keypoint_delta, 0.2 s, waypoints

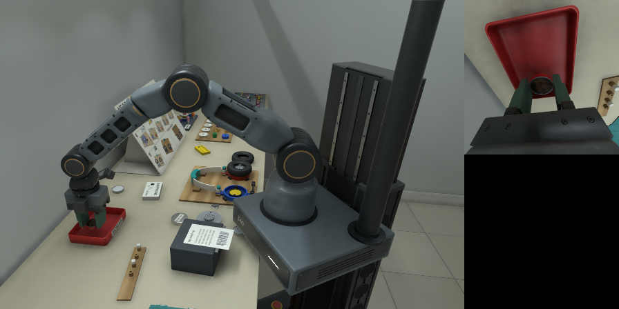R -374 578 734, 1 100 0, 100 -1 -9, 38. Base. Camera 621, 1 44 90, 100 -3 0

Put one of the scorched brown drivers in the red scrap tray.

R500519500506500499494500501
